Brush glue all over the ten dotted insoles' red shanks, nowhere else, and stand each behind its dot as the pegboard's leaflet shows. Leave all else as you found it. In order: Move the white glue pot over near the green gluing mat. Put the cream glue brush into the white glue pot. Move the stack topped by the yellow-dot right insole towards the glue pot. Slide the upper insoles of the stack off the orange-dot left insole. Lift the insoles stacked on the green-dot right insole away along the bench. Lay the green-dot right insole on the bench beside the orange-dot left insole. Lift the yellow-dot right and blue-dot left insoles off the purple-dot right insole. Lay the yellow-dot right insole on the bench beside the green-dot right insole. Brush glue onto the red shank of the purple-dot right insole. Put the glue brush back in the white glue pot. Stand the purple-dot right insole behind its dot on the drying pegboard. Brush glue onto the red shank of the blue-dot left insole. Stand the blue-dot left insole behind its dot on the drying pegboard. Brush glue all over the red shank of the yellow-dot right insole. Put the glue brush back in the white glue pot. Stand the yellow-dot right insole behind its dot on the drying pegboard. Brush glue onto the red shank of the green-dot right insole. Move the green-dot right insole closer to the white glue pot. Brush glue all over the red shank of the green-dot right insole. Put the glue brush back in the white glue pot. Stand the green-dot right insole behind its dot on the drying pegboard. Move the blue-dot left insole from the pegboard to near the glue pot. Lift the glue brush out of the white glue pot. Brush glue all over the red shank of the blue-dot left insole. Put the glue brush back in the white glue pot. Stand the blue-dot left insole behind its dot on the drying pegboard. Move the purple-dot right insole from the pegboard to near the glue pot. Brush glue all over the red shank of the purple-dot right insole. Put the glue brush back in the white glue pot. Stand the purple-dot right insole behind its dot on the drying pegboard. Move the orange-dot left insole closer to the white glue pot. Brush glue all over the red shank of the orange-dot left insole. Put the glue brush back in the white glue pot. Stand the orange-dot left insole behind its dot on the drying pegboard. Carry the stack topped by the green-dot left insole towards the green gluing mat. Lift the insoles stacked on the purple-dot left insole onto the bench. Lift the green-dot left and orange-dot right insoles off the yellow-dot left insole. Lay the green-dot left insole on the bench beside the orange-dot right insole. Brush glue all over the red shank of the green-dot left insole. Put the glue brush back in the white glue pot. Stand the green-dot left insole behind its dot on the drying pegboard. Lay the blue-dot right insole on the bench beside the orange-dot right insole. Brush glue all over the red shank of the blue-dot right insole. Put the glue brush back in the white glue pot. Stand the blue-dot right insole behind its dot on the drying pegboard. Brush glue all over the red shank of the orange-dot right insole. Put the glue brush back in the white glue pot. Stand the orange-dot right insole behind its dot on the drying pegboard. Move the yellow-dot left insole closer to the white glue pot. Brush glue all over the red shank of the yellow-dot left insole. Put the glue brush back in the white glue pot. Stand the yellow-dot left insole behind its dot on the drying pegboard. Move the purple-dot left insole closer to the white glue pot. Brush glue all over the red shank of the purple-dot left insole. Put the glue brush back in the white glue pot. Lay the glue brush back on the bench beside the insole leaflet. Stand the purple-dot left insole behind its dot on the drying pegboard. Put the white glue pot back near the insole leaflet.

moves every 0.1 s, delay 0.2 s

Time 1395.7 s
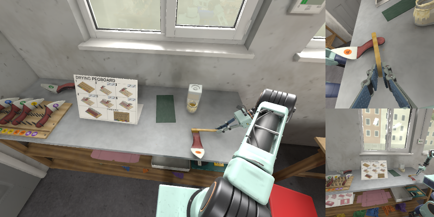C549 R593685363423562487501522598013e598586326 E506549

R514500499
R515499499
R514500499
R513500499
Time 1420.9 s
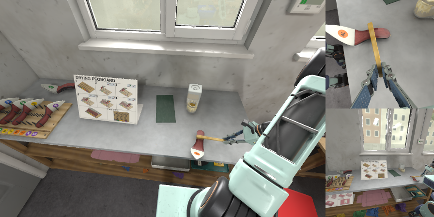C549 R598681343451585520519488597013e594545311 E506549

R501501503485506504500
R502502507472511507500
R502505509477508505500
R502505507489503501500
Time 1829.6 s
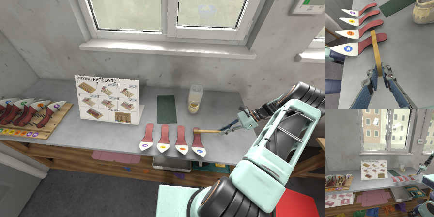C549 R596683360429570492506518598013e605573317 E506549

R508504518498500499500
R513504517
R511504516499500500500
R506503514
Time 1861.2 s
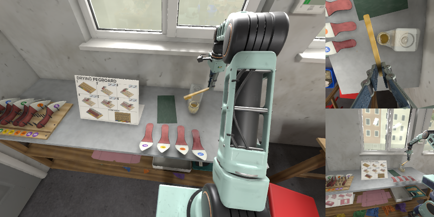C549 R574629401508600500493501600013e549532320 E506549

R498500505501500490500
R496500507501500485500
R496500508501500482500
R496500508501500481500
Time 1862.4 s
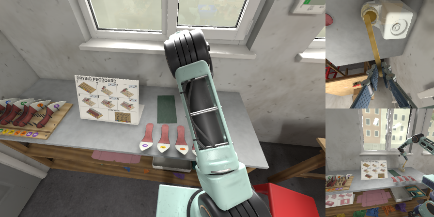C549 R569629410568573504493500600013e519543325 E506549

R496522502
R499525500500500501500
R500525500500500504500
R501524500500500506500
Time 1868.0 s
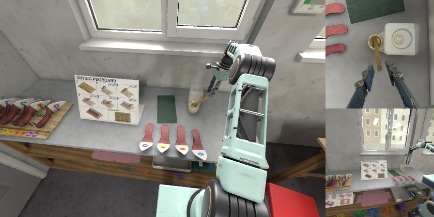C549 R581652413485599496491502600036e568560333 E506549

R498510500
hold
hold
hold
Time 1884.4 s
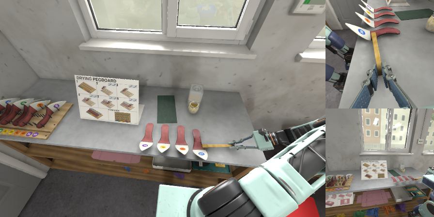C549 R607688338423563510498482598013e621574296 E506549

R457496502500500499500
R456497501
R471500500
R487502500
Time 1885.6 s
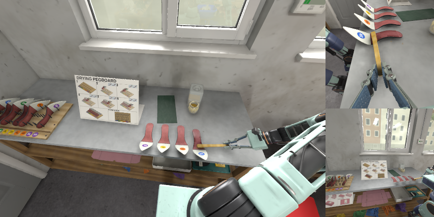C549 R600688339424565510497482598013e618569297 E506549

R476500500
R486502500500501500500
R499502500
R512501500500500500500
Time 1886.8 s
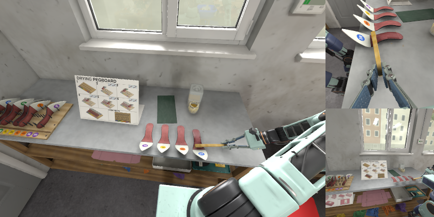C549 R595687339425566510498482598013e618566296 E506549

R499502500500500500500
R512501500500500499500
R520500500
R523500500
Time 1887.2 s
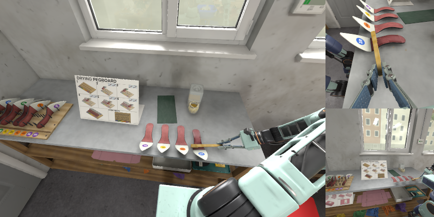C549 R591688338426566510498482598013e617564297 E506549

R521500500
R504498500
R484497500
R474498500
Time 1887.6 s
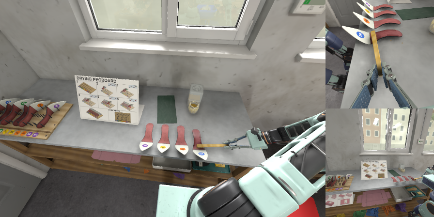C549 R600688339426567510498482598013e618567296 E506549

R476500500
R487502500500500500500
R499502501500500499500
R511501500
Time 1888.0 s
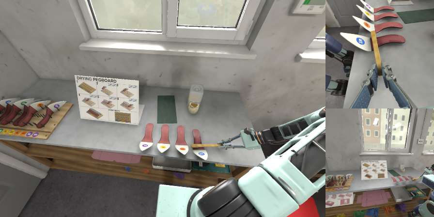C549 R590687338426567510498482598013e616563297 E506549

R520500500
R524500500
R521500500500500499500
R503499500
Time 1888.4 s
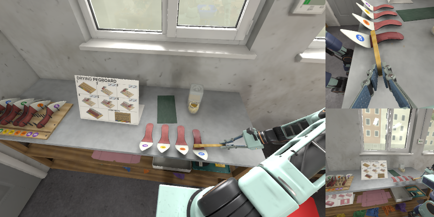C549 R596688339427568510498482598013e617564297 E506549

R485497500
R475498500
R475500500
R487502500
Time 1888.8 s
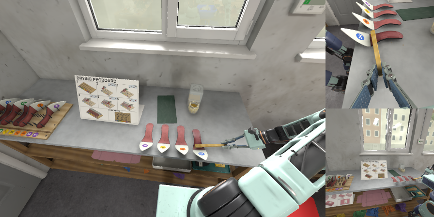C549 R595687339428568511498482598013e617564297 E506549

R499502500500500500500
R511501500
R520500500500501499500
R524500500
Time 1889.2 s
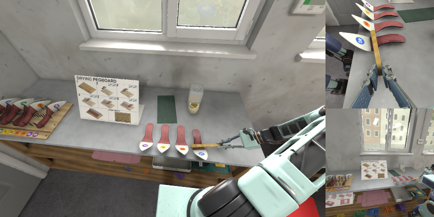C549 R591688339428568510497482598013e616562298 E506549

R521500500
R503499500
R484497500
R474498500
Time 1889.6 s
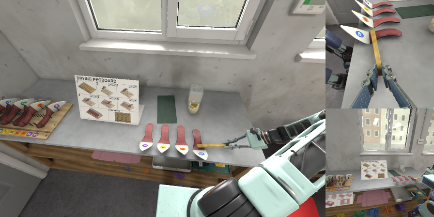C549 R600688339428569511498482598013e617565297 E506549

R476500500
R487502500500500500500
R500502500500500499500
R511501500
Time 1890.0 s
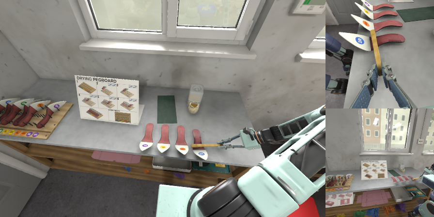C549 R590687339429569511498482598013e615561297 E506549

R519500500
R524500500500500499500
R522500500
R504498500
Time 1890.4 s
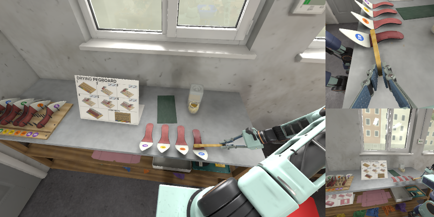C549 R596688339429570511498482598013e616562297 E506549

R484497500
R474498500e496490498
R476500500
R488502500
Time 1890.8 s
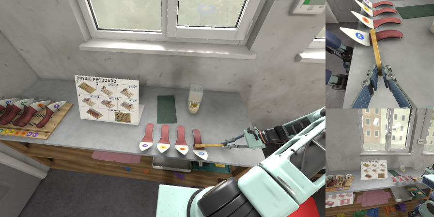C549 R595687339430571511498482598013e616562297 E506549

R499502500500500500500
R510502500
R519500500
R522500499500500499500
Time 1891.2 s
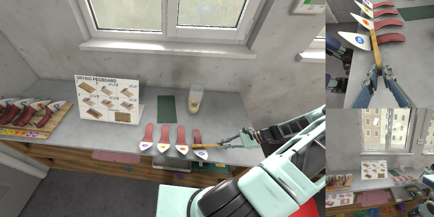C549 R591687339430571511498482598013e615560297 E506549

R522500500501500499500
R516494510505500499500
R509487520508500500500
R504490516506500500500
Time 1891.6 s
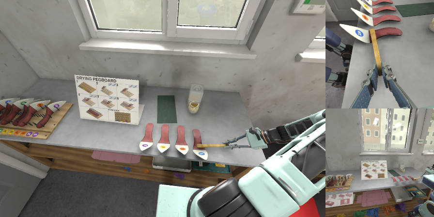C549 R600687339431571512497481598013e617562296 E506549

R501497506
R500500501
hold
R500500503498501500500
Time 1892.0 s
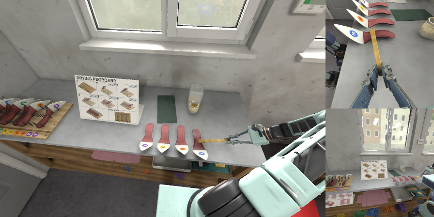C549 R601684345431570517497474597013e617562295 E506549

R504500515490500501500
R506501526483499502500
R496502521486499501500
R486502507
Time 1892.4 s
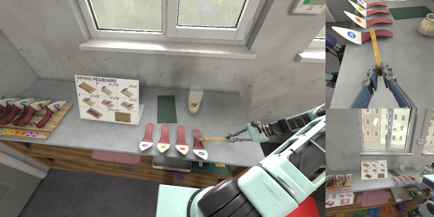C549 R603683349430571510498484599013e616564299 E506549

R490501499
R499502500
R508502501500500500500
R512500500
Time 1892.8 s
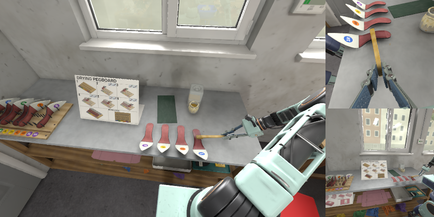C549 R599684352430571504498492600013e612567306 E506549

R513500499500500499500
R513500500
R512500500
R509500500
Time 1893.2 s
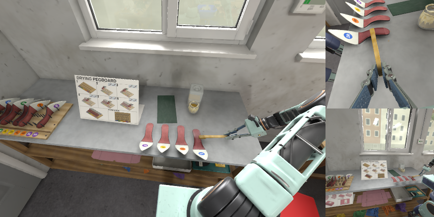C549 R604685352430572504497492600013e613569306 E506549

R498498500
R486496500
R480498500
R481501500
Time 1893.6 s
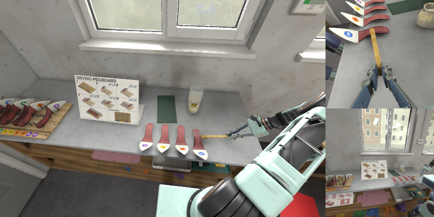C549 R605684352431572504498492600013e613570306 E506549

R489502500500500500500
R500502501
R507501500500500499500
R511501500
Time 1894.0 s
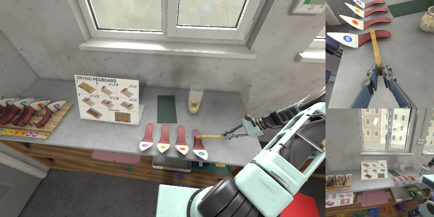C549 R599684352431572504497492600013e611566306 E506549

R513500500
R513500500
R512500500
R509500500
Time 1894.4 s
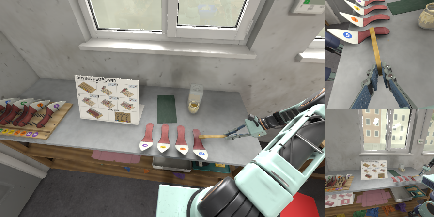C549 R604685352432573504497492600013e612568306 E506549

R498498500500501499500
R487496500
R480497500
R480501500
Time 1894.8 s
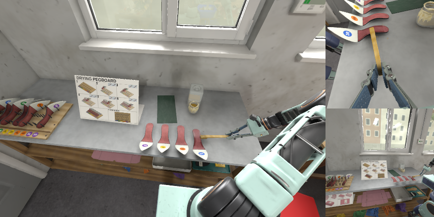C549 R605684352432573505498492600013e612569306 E506549

R489502500
R500502500
R508501500
R512501500
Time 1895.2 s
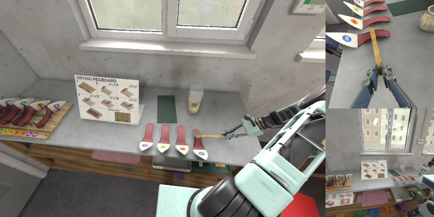C549 R599684352432574505498492600013e611564306 E506549

R513500500500500499500
R512500500
R511500500
R509500500
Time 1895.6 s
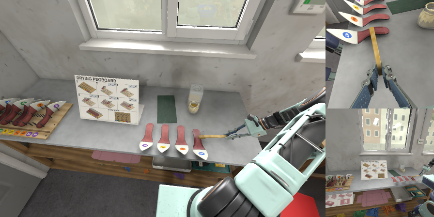C549 R604685352433574505498492600013e611567306 E506549

R498498499
R487497500500500499500
R480498501
R481500501
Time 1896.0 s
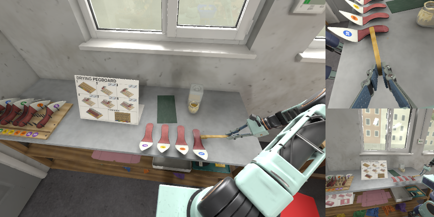C549 R605684352433574505498492600013e612568306 E506549

R490502500
R499502500
R507501500500500500500
R512500499
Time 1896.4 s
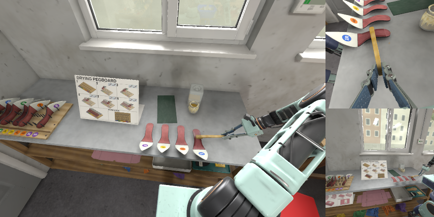C549 R599684352433575504498492600013e610563307 E506549

R513500499500500499500
R513501500
R512501499
R509500500498500499500
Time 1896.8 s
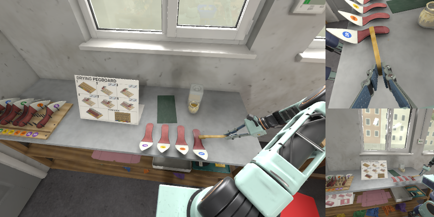C549 R604684352434575504498492600013e611565306 E506549

R497496514489500499500
R482493530479500500500
R476498535481500500500
R479504530488500499500
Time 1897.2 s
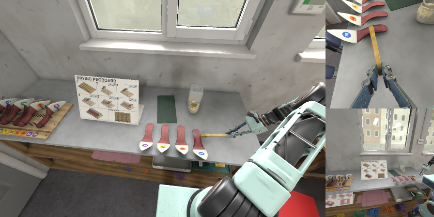C549 R605683357434575496498503600013e609568310 E506549

R488504516495500500500
R495502506
R500500501500501500500
hold
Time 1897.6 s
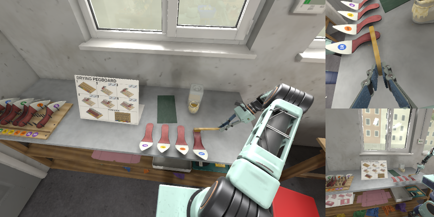C549 R598684366435574483497520598013e601579322 E506549

R500500500
R500501501
R501503506499500500500
R500504511498499500500
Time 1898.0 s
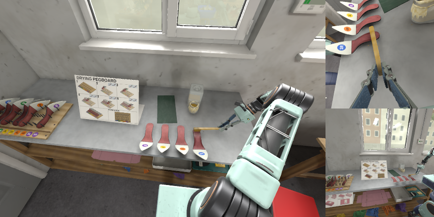C549 R598684366435574484498520598013e600579322 E506549

R491504508
R482503502500500499500
R487501500
R500501500
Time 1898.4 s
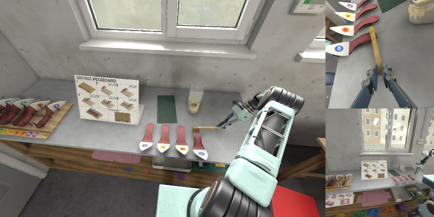C549 R595686369435574482497522598013e599583324 E506549

R512501500500500500500
R518500500
R522500500500500499500
R520500500
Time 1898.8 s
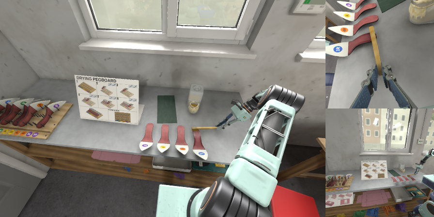C549 R596686370436575482498521598013e598582324 E506549

R503499500
R485497500
R476497500
R477500500
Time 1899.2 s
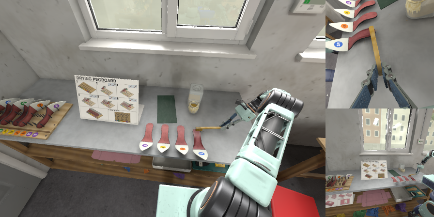C549 R600686370437575482498522598013e600586323 E506549

R487502500
R499502500500500500500
R511501500500500499500
R519501500
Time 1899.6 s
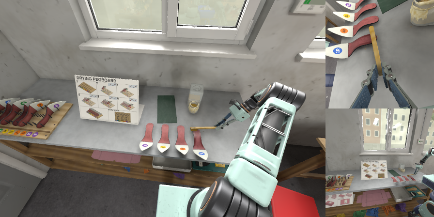C549 R593686370437576482498521598013e597579325 E506549

R522500500
R520500500
R503498500
R485497500
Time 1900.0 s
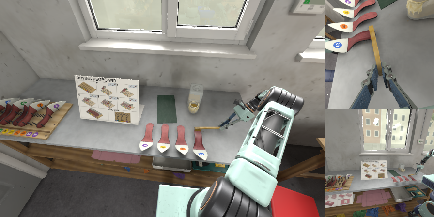C549 R601686370438576482498521598013e599584324 E506549

R476498501
R477500500
R488502500500500499500
R499502500
